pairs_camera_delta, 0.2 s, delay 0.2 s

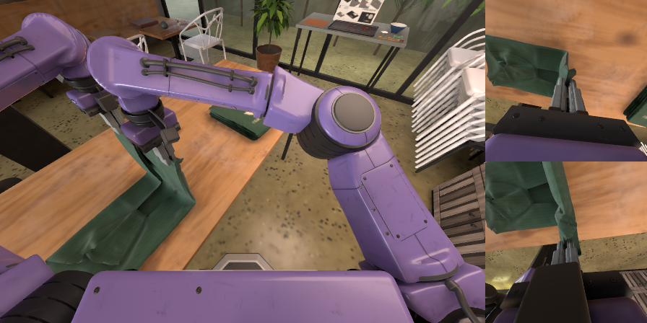R -192 -9 416, -4 63 77, 55 -63 55, 6. L -365 -101 481, -4 63 77, 54 -64 55, 8. Base. Head 0 54. Camera 592, 0 -58 -81

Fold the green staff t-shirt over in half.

R: position x=+18 y=-11 z=+7 rotation rx=+0.1 ry=+1.6 rz=+2.3 grip=-1 | L: position x=+24 y=-18 z=+13 rotation rx=+0.3 ry=+1.8 rz=+2.5 grip=-2 | base forward=-4 left=+0 turn_left=+2.8
